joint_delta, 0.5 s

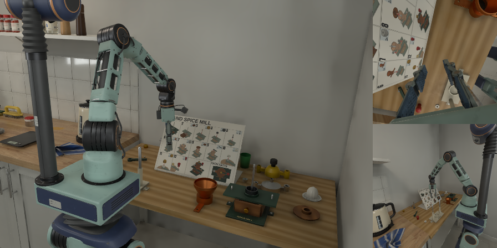R joints -27 27 -33 110 14 48 47, 484 -18 178, 0 -7 -100, -86 -51 4, 46. Torso joints 440. Base. Camera -745 -656 706, 87 39 -29, 42 -91 3

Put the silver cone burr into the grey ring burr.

R455622564281507593549500 B500500500
